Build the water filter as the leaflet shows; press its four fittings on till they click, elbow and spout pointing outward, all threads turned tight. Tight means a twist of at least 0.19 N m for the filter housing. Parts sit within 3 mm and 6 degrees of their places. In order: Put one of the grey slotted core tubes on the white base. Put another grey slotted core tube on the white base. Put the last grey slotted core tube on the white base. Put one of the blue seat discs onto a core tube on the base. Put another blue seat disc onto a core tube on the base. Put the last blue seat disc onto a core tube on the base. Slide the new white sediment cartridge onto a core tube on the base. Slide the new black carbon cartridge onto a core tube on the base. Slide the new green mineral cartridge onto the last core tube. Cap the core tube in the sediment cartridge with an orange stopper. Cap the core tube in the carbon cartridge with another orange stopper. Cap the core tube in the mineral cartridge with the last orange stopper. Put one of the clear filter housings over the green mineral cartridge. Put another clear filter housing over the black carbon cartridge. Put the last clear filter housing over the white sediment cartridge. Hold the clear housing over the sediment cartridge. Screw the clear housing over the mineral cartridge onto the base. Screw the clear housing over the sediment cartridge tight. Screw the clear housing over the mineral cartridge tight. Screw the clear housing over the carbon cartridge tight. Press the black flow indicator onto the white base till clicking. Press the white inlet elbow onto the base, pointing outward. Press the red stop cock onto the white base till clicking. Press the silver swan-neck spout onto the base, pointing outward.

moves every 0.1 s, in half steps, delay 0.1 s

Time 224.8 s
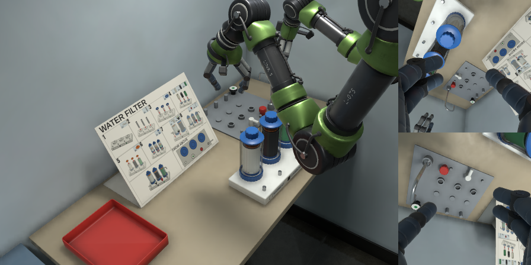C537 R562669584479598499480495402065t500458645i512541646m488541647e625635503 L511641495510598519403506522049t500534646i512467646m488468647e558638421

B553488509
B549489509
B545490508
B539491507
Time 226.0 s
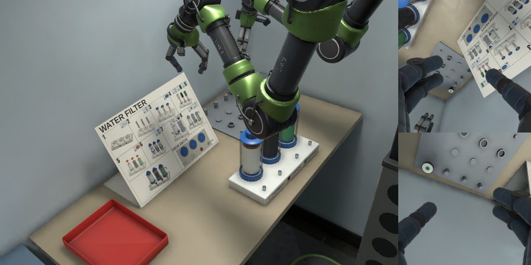C537 R532669614479598498484495401065t500458645i512541646m488541647e599635536 L486641523509598519402506517049t500534646i512467646m488468647e536638451

hold
hold
hold
hold
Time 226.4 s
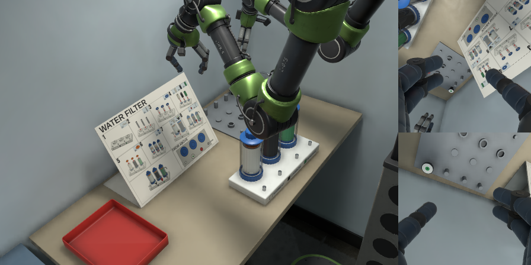C537 R532669614479598498484495401065t500458645i512541646m488541647e599635536 L486642523509598519402506517049t500534646i512467646m488468647e535638451

hold
L503498496
R502504498e497504504 L502504498e498506502
R500518500e497516504 L500518498e498516502
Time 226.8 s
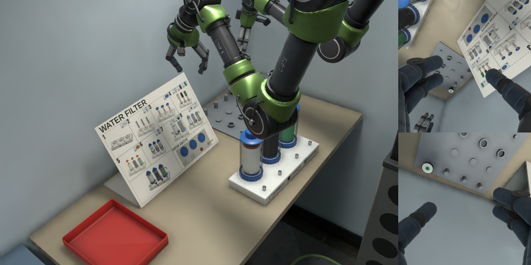C537 R532669614479598498484495401065t500458645i512541646m488541647e599635536 L486641523509598519402506517049t500534646i512467646m488468647e535638451

R500534500e497532504 L500534498e498534502
R500550498e498546502 L500550498e500548500
R500564498e500554500 L500564498e503556496
R501564496e500556500 L500564498e500558498
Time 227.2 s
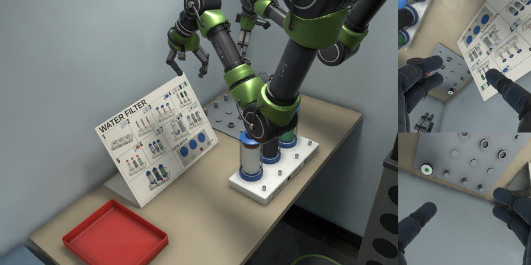C537 R532674614479598498484495401065t500458645i512541646m488541647e599639536 L486646523509598519402506517049t500534646i512467646m488468647e535642451

R503564496e500556500 L502564498e500558498
R503556496e498556502 L502556498e498556502
R502554498e498556502 L502556498e498556502
R500556498e498556502 L500558498e498556502
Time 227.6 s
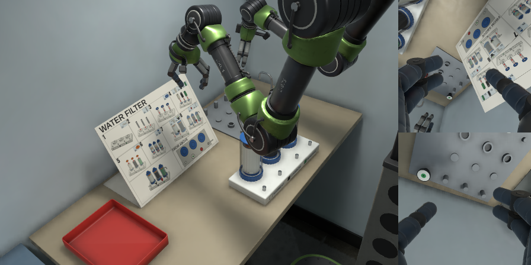C537 R532684614479598498484495401065t500458645i512541646m488541647e599648536 L486656523509598519402506517049t500534646i512467646m488468647e536651451

R500556498e498556502 L500556498e498556502
R500554498e498556502 L501556496e498556502
R502556498e498556502 L503556496e498556502
R502554498e498556502 L503554496e498556502
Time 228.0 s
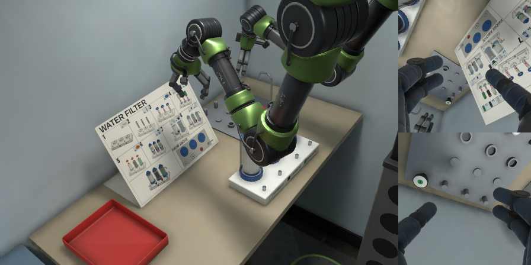C537 R532693614479598498484495401065t500458645i512541646m488541647e599657536 L486665523509598519402506517049t500534646i512467646m488468647e536660451

R502554498e498556502 L502554498e498556502
R500548498e496554503 L500548498e495554505
R500534498e495548505 L500536498e493548509
R500518498
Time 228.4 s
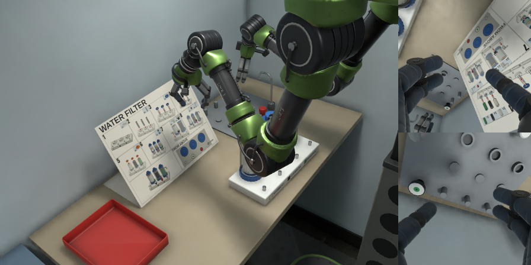C537 R532701614479598498484495401065t500458645i512541646m488541647e599665536 L486674523509598519402506517049t500534646i512467646m488468647e536669451

hold
hold
L502500498
hold
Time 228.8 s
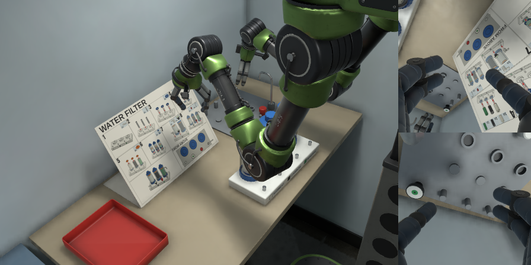C537 R532704614479598498484495401065t500458645i512541646m488541647e599669536 L486676523509598519402506517049t500534646i512467646m488468647e535673451

hold
R499508510500498500500
R495516524500496500500
R489532551500492500500
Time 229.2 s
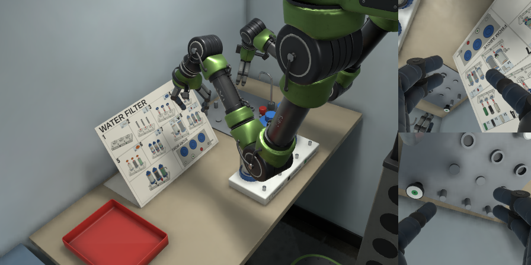C537 R532704614479598498485495401065t500458645i512541646m488541647e599669537 L486676523509598519402506517049t500534646i512467646m488468647e535673452

R484548577500488500500
R479564600500486500500
R475572612500484500500
R478570608502484500500
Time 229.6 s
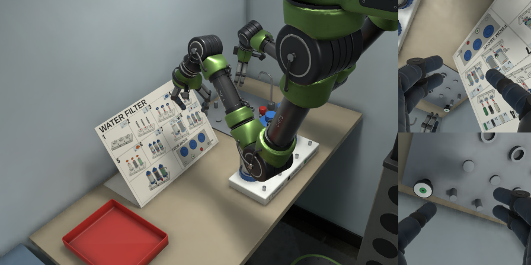C537 R530711624479598497490494401065t500458645i512541646m488541647e595666543 L486676523509598519402506517049t500534646i512467646m488468647e535673452

R482560592502486500500
R489542567502488502500
R494528546
R497514524
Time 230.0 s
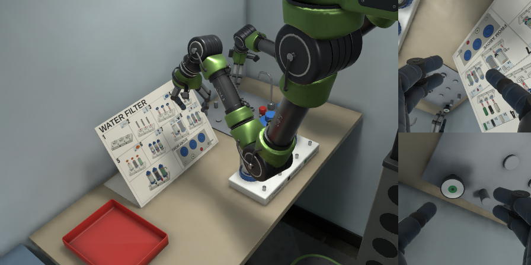C537 R526721640480598495498494400065t500458645i512541646m488541647e589656556 L486676523509598519402506517049t500534646i512467646m488468647e535673451

hold
hold
R500498500502500500500
hold
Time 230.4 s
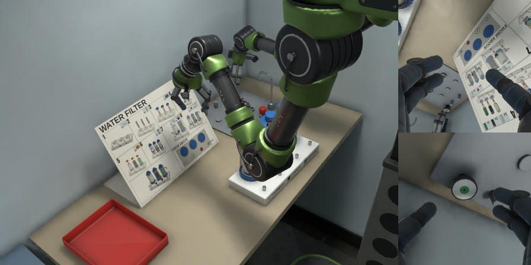C537 R526723643479598495500494400065t500458645i512541646m488541647e588653560 L486676523509598519402506517049t500534646i512467646m488468647e535673451

hold
R501512496t500505500i500496500m500496499
R501526496i500495500m500495499
R501540494t500505500i500495500m500495500
R501544496t500505500i500495500m500495500
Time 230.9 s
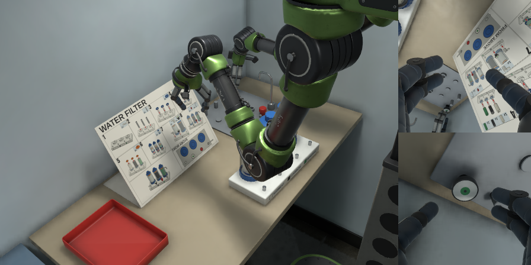C537 R526725643479598495500495400059t500461645i512538646m488538646e588653560 L486676523509598519402506517049t500534646i512467646m488468647e535673451

R501542496500498500500t500505500i500495500m500495500
R501532496t500505500i500495500m500495500
Rt500504500i500495500m500495500
Rt500504500i500495500m500496500
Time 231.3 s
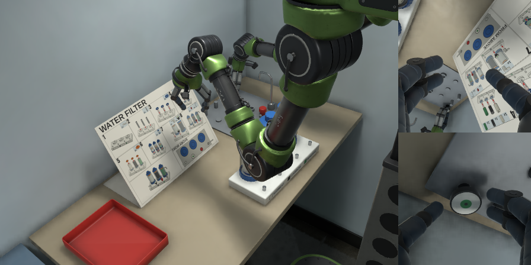C537 R526732643479598495500495400048t500467645i512533646m488532646e586651561 L486676523509598519402506517049t500534646i512467646m488468647e535673451

R503500496t500504500i500495500m500496500
Rt500504500i500495500m500496500
Rt500504500i500495500m500496500
Rt500504500i500495500m500496500
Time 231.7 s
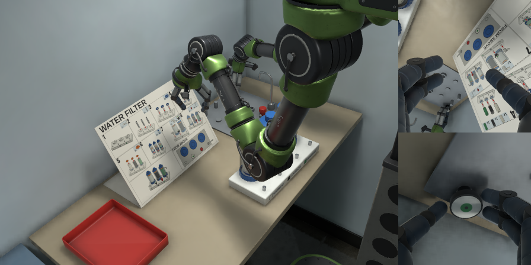C537 R526733643479598495501495400038t500472645i512527646m488528646e586650562 L486676523509598519402506517049t500534646i512467646m488468647e535673451

Rt500504500i500495500m500496500
Rt500501500i500499500m500496500
Rt500499500i500501500m500496500
Rt500511496i500491497m500493498
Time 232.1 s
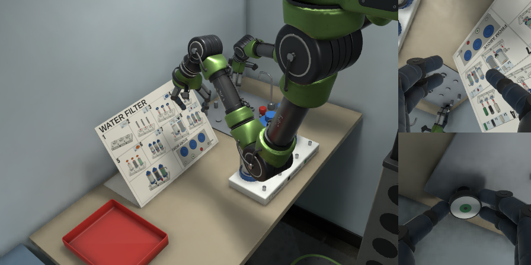C537 R526733643479598495501495400032t500474645i512524647m488524646e586650562 L486676523509598519402506517049t500534646i512467646m488468647e535673451

Rt500523491i500482494m500485495
Rt500523491m500485494
Rt500521492i500483494
Rt500520493m500484495
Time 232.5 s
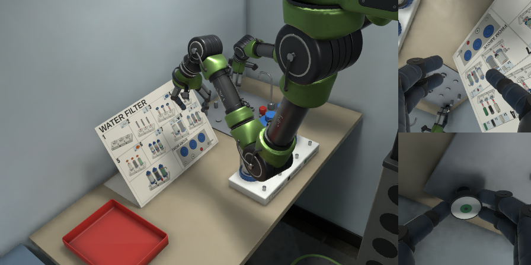C537 R526733643479598495501495400029t500477644i512523646m488523646e586650562 L486676523509598519402506517049t500534646i512467646m488468647e535673451

R500496498i500482494
R500486498
R500472498
R503450494
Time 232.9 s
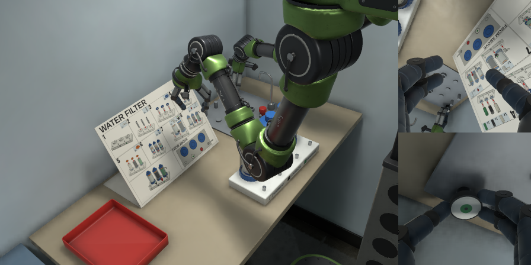C537 R526732643479598495501495400029t500477644i512523646m488523646e586650562 L486676523509598519402506517049t500534646i512467646m488468647e535673451

R504430488
R509418461
R514418427500498498500t500521492i500481494m500483494
R521422390t500524491i500479493m500480493
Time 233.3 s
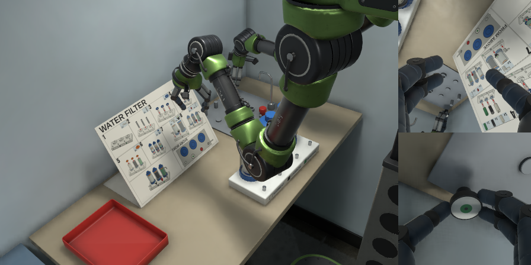C537 R526724642479598495500495400029t500477644i512523646m488523646e589654558 L486676523509598519402506517049t500534646i512467646m488468647e535673451

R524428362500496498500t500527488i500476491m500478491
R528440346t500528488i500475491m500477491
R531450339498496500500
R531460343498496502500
